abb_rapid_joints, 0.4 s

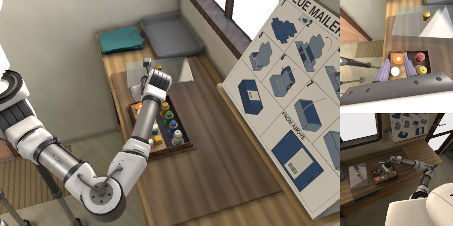R joints 43 80 -82 122 -66 70 -43, 563 251 132, -32 59 -74, 88 48 0, 36. Torso joints 603. Base. Camera 700 -580 877, -3 70 -71, 100 2 -3
MoveAbsJ [43.0,80.1,-82.0,121.6,-66.3,70.0,-43.5], vmax, fine, tool0;
g_MoveTo 35.8;
Set_torso [602.8];
Set_base [0.0,0.0,0.0];

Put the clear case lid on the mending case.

MoveAbsJ [23.6,93.5,-83.1,112.0,-71.0,72.8,-31.3], vmax, fine, tool0;
g_MoveTo 40.8;
